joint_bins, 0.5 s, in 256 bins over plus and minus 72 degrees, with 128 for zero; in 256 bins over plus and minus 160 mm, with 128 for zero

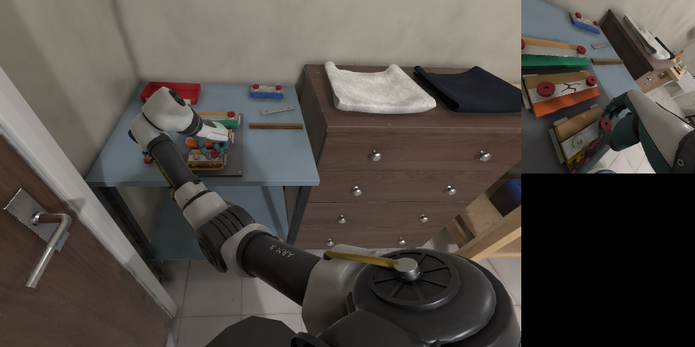R joints 50 -3 65 -42 -109 81, 578 -307 56, 0 0 -100, -6 -100 0, 20, tips 15 29 124, 24 64 125, 6 63 125, -10 40 64, -21 39 57. Torso joints 307. Base. Head -39 44. Camera 88 -54 556, 51 -45 -73, -63 -77 4

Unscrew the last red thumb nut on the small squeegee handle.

106 141 175 177 153 36 10 128 134 126 127 124 126 128 125 127 128 128 124 128 128 126 128 128 128 128 128 128
